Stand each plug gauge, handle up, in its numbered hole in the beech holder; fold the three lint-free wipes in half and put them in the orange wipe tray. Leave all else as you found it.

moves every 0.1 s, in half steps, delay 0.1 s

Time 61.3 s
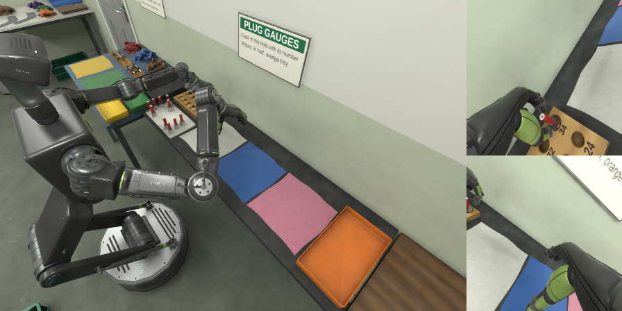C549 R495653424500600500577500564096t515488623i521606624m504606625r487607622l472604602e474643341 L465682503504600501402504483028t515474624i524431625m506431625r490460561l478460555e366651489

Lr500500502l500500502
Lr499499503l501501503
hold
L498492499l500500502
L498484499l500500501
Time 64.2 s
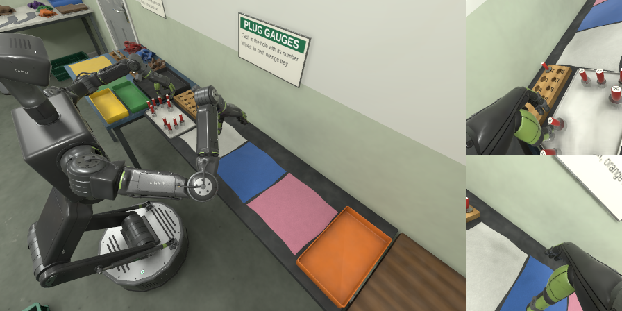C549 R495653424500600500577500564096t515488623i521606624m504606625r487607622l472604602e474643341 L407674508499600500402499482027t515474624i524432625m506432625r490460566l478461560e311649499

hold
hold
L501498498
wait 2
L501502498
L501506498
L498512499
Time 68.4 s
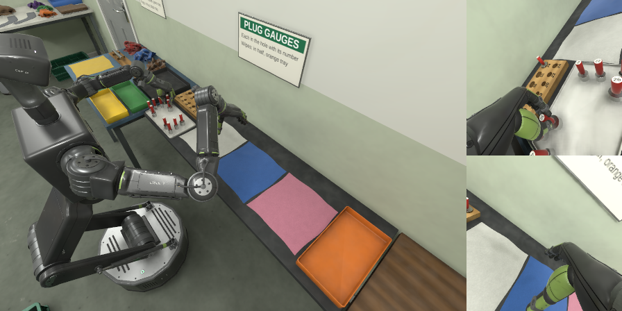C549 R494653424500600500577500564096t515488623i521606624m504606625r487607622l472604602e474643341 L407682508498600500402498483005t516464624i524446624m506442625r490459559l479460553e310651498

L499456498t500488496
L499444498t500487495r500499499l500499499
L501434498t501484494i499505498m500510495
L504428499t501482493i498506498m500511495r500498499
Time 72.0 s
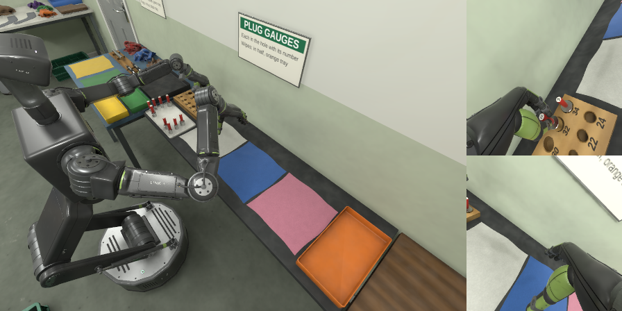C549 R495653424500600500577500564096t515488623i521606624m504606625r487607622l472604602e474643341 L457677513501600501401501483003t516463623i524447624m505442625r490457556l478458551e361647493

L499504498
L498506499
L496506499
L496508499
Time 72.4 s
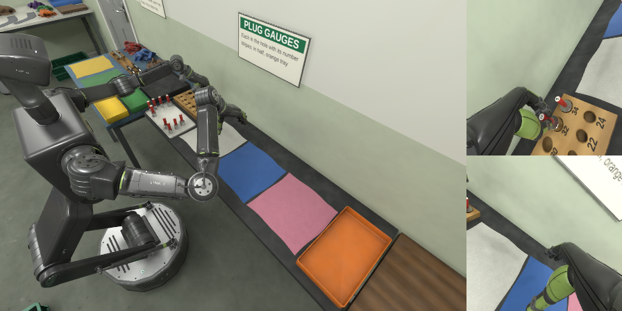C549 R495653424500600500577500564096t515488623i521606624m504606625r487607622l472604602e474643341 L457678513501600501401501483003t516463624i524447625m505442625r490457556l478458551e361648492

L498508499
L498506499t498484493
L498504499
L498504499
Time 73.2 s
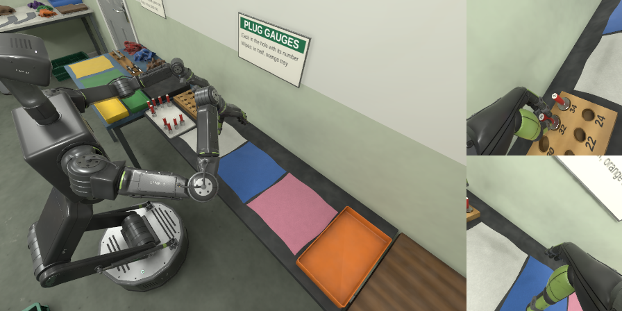C549 R495653424500600500577500564096t515488623i521606624m504606625r487607622l472604602e474643341 L457682513501600501401501483003t516463623i524447624m505441625r490457556l478458551e360650492

hold
hold
L498502499t498488496i499502499m501510495
Lt499496499i500501500m500503499
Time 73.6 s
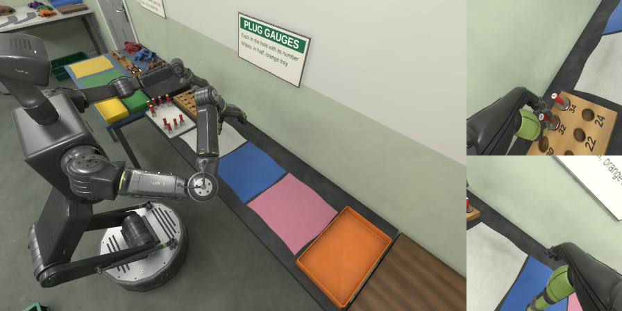C549 R495653424500600500577500564096t515488623i521606624m504606625r487607622l472604602e474643341 L457682513501600501401502483003t516463623i524448624m505442625r490457556l478458551e360650492

Lt500501500i500499500m500499500
Lt500503500i500497500m499497500
Lt500505500i500494500m500495500
Lt499510500i501485500m500490500r500502504l500502504
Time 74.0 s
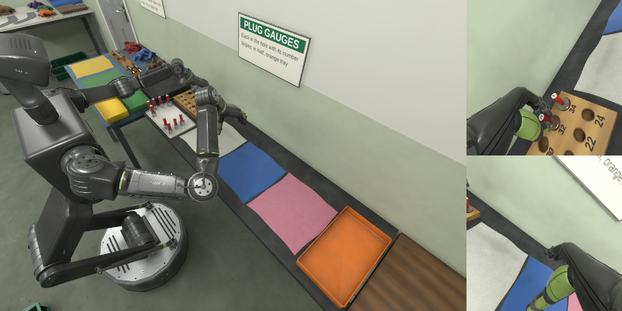C549 R495653424500600500577500564096t515488623i521606624m504606625r487607622l472604602e474643341 L457682513501600501401501483007t516465624i524446624m505440625r490457556l478458551e361650492

Lt499509500i500484500m501493500r500501503l500501503
Lt500505501i500490501r500502507l501502506
Li499498501r500501504
Lr500500504l500500503
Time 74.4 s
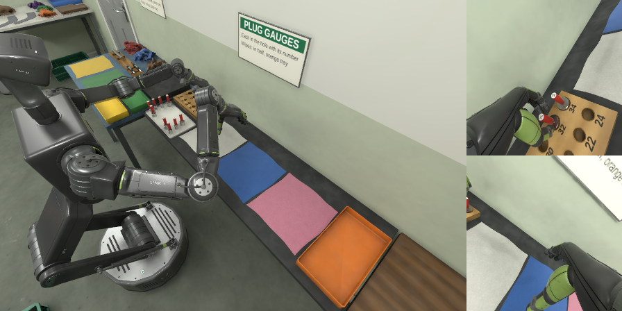C549 R495653424500600500577500564096t515488623i521606624m504606625r487607622l472604602e474643341 L457683513501600501401501483028t515474624i524431625m505432625r490458560l478460554e360650492

Lm501501500r500500502l500500502
Lr500500502l500500502
hold
Lr500501502
L498490499
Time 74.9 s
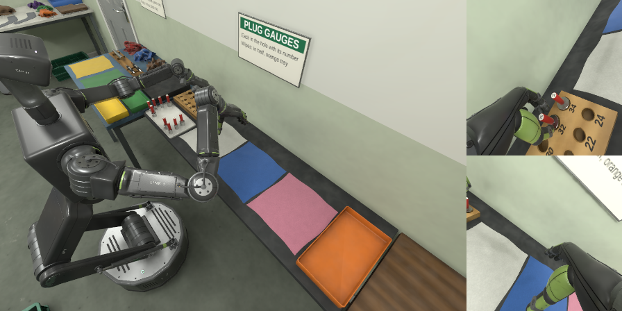C549 R495653424500600500577500564096t515488623i521606624m504606625r487607622l472604602e474643341 L457683513501600501401501483027t515474625i524432625m506432625r490459565l478461559e360650492

L496478499
L497460497
L496448499
L481444501500506500500
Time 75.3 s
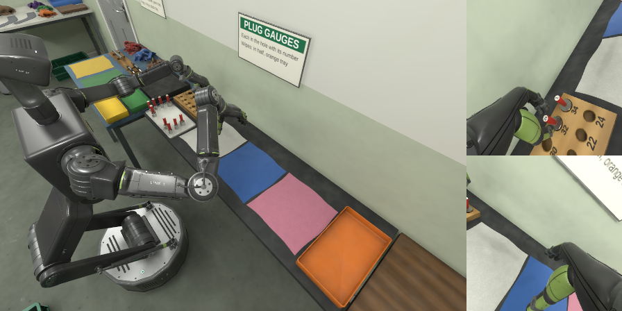C549 R495653424500600500577500564096t515488623i521606624m504606625r487607622l472604602e474643341 L457677513501600501401501483027t515474625i524432625m506432625r490460566l478461559e361648492

L460448502500514500500
L439468505500518500500
L423490509499520502500
L417498509499522502500
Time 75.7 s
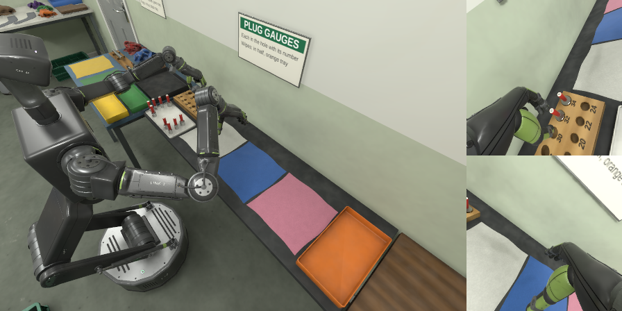C549 R495653424500600500577500564096t515488623i521606624m504606625r487607622l472604602e474643341 L447669514501600501400501493027t515474625i524432625m506432625r490460566l478461559e355645496

L419498510499522502500
L419498508499522502500
L419500508498522501500
L419500508498522501500e438498509
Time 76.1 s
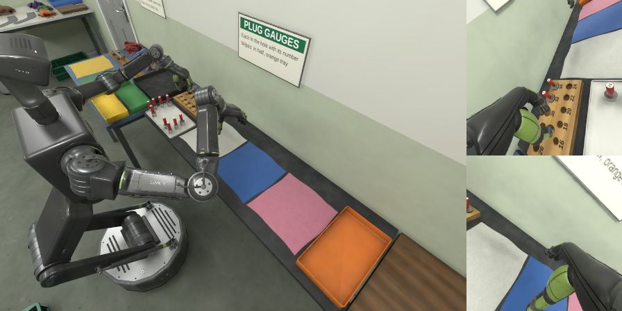C549 R494653424500600500577500564096t515488623i521606624m504606625r487607622l472604602e474643341 L429668516500600501401500510027t515474625i524432625m506432625r490460566l478461559e341648499

L419498508499522502500
L421498508499522502500
L426500508499520502500
L438510507499512502500
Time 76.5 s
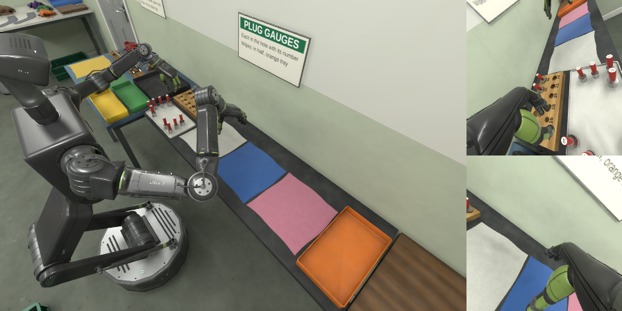C549 R494653424500600500577500564096t515488623i521606624m504606625r487607622l472604602e474643341 L411669519500600500404499527027t515474625i524432625m506432625r490460566l478461559e327647501

L453520504499506502500
L475522502
L492518500
L498510499
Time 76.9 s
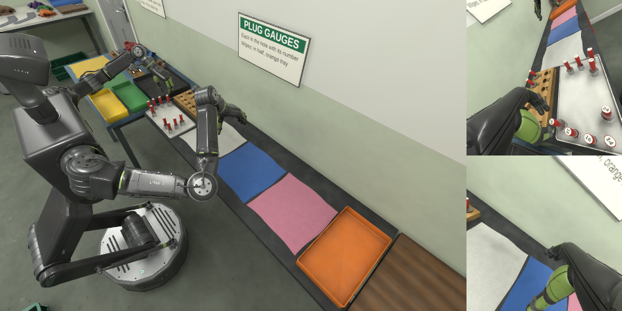C549 R494653424500600500577500564096t515488623i521606624m504606625r487607622l472604602e474643341 L403673520499600500405499531027t515474625i524432625m506432625r490460566l478461559e318648500

hold
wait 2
L499502498
L501506498
L501512498
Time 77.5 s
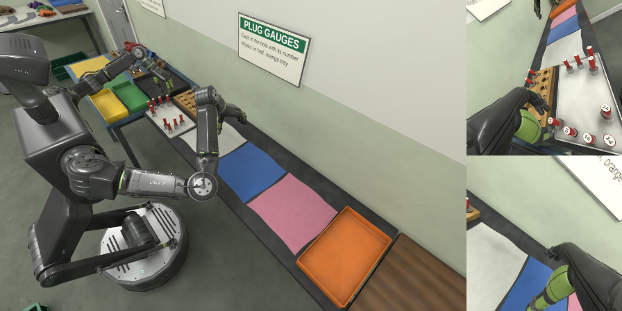C549 R494653424500600500577500564096t515488623i521606624m504606625r487607622l472604602e474643341 L403674520499600500405499531027t515474625i524432625m506432625r490460566l478461559e317649500

L499516496
L499516498
L498516499
L499518498
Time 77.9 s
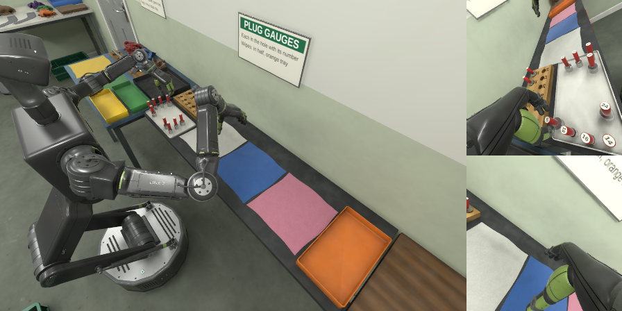C549 R494653424500600500577500564096t515488623i521606624m504606625r487607622l472604602e474643341 L403678520499600500405499531027t515474625i524432625m506432625r490460566l478461559e317650499

L499516498
L501512498
L501508498
hold
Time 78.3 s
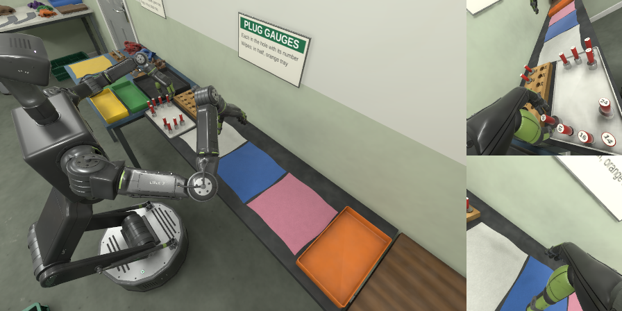C549 R494653424500600500577500564096t515488623i521606624m504606625r487607622l472604602e474643341 L403682520499600500405499531027t515474625i524432625m506432625r490460566l478461559e316651499

L499498498
L499498498
hold
Lt500494500i500505500m500504501
hold
Li500505500m500505500
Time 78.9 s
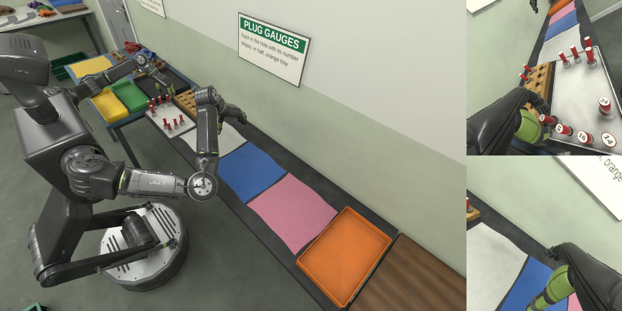C549 R494653424500600500577500564096t515488623i521606624m504606625r487607622l472604602e474643341 L403683520499600500405499531025t515473625i524433626m506433625r490460566l478461559e316652499

Lt500495500i500506500m500506500
Lt499495500i500505500m500506500
Lt499495500i500506500m500506500
Lt500499500i500506500m500501500
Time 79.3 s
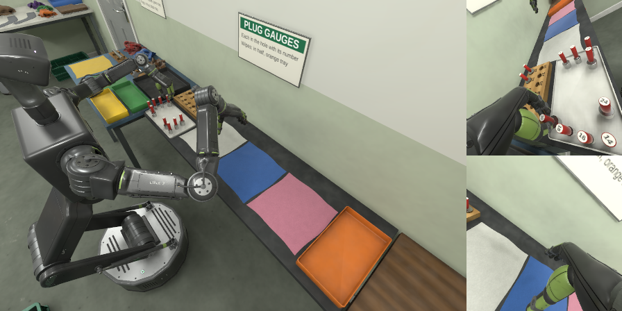C549 R494653424500600500577500564096t515488623i521606624m504606625r487607622l472604602e474643341 L403683520499600500405499531011t515466625i524440626m506440626r490460566l478461559e316652499

Lt500500499i500506500m500501499
Li500506500
Lt500489497i499503498m500507497r500500499
Lt501482495i498505497m499509497r500500497l501500497
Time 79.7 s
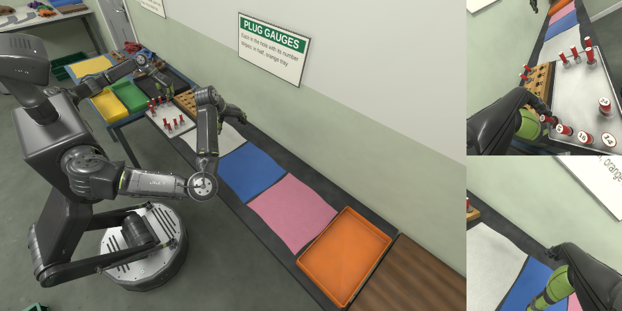C549 R494653424500600500577500564096t515488623i521606624m504606625r487607622l472604602e474643341 L403683520499600500405499531009t515467625i524446626m507440626r490460566l478461559e316652499

Lt502481494m499509496
Lm499510496r500500497
Lt501485495i499505498r500500497l501500498
Lm500511495l500500498
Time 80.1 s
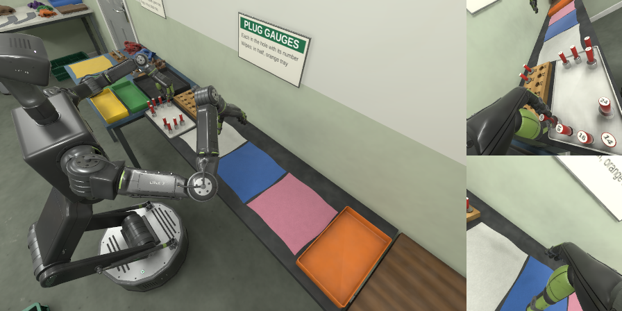C549 R494653424500600500577500564096t515488623i521606624m504606625r487607622l472604602e474643341 L403683520499600500405499531005t516463624i523447625m506440626r491460563l479461556e316652499

Lr500500497l500500498
hold
L499496498r499500497l500499498
L499490498
L501480498
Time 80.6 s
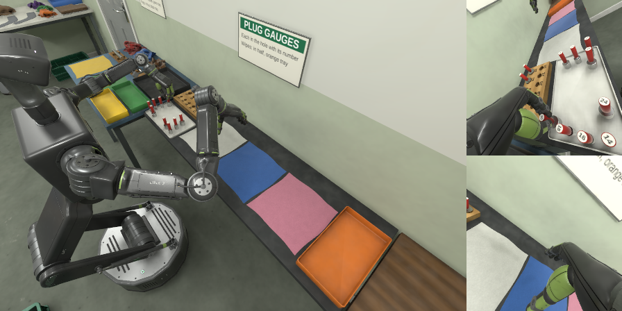C549 R494653424500600500577500564096t515488623i521606624m504606625r487607622l472604602e474643341 L403683520498600500405499531005t516463624i524447625m507441626r490460559l479460553e316652499

L501466498t500485495i499504498r500499499l500499498
L499454498
L499440498t500484494r500499499
L501430496t501482493i498505498m499513494r500499499
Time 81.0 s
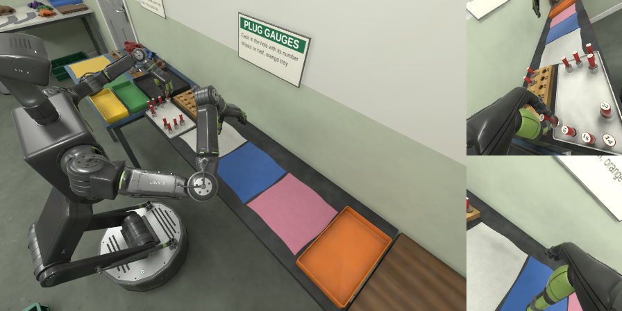C549 R494653424500600500577500564096t515488623i521606624m504606625r487607622l472604602e474643341 L403675520499600500405499531004t516463624i524447625m507440626r490459557l478459551e317650499

L509426498498494499500t501480493i498506498l500499500
L521430499498486499500t501479492i498507497m499514493r500498499
L543450501500482500500
L564470502502480501500
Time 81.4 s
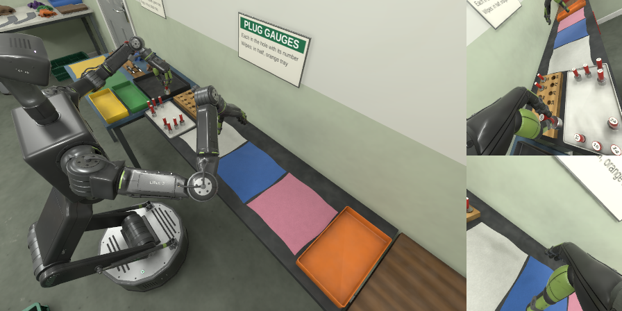C549 R494653424500600500577500564096t515488623i521606624m504606625r487607622l472604602e474643341 L406660520499600499403499524004t516463624i523447625m507440626r490458556l478458551e322645501

L574486503500478500500
L576494503500478500500
L576496503501480498500
L576496503502480499500e562484493
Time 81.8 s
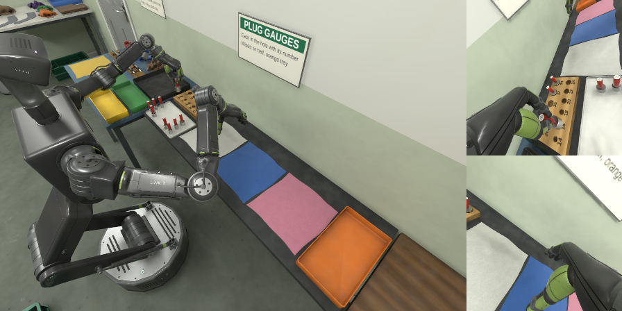C549 R495653424500600500577500564096t515488623i521606624m504606625r487607622l472604602e474643341 L423658521498600499400498508004t516463624i523447624m507440626r490457556l478458551e336642502

L575498505502480501500
L575498505501478498500
L572510502501478498500
L564522502502480501500
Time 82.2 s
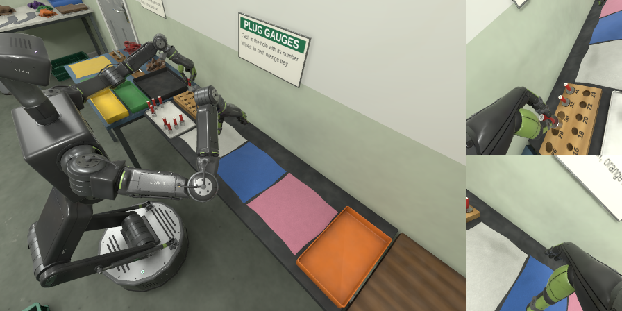C549 R495653424500600500577500564096t515488623i521606624m504606625r487607622l472604602e474643341 L440659523499600499400499492004t516463624i523447624m507440626r490457556l478458551e350639499

L543540503502486501500
L520554501501492498500t500480492i499506498m499515493
L504556501501496498500
L498544499
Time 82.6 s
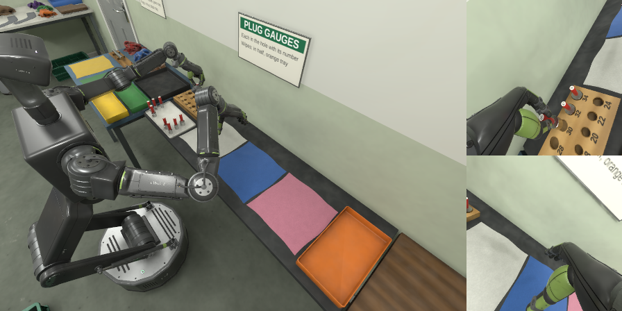C549 R495653424500600500577500564096t515488623i521606624m504606625r487607622l472604602e474643341 L448669523498600499401498483004t516463624i523447625m507440626r490457556l478458551e357641496

L498530499
L499518498
hold
hold
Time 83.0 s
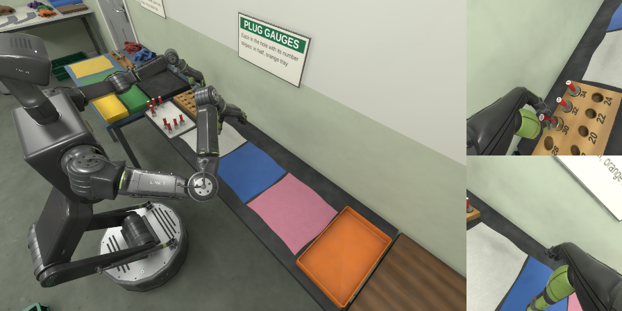C549 R495653424500600500577500564096t515488623i521606624m504606625r487607622l472604602e474643341 L448676523499600499401499483004t516463624i524447625m507440626r490457556l478458551e356645495

L498496499
hold
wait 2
L499496498502500499500
L497498495
